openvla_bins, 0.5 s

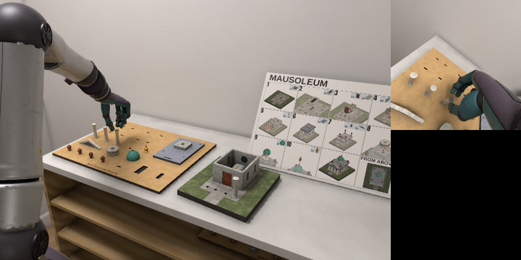R -272 -15 1047, 0 92 40, 51 -34 79, 19, tips 15 30 124, 24 64 125, 6 64 125, -10 40 66, -21 39 60. Base. Camera 486, 0 -92 -40

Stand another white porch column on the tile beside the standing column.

128 139 133 128 128 128 55 128 128 128 128 128 128 128 128 128 128 128 128 128 128 128 128 128 128
